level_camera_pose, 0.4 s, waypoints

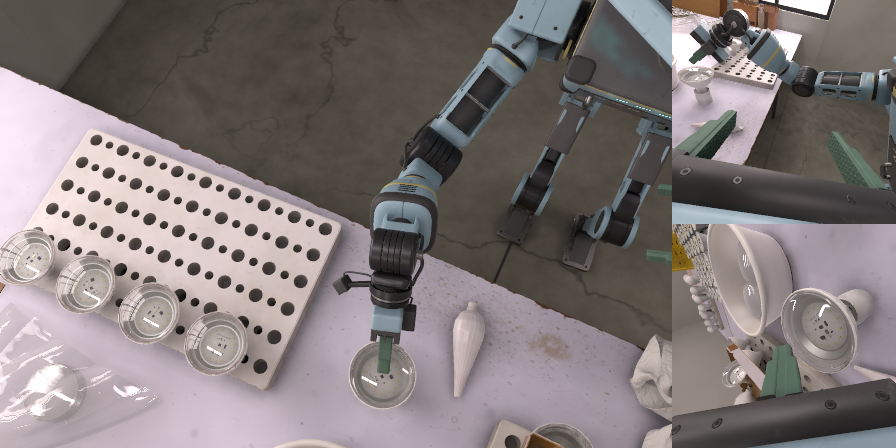R -1 1060 162, -10 64 -76, 10 76 64, 0. L 444 938 362, -88 37 30, 34 5 94, 110. Camera 1257, -7 93 37, 100 8 0
R500765291490564424510576564000 L611735340412537530534505594110

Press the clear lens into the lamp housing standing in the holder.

R502754308489561422509579561017 L611735341
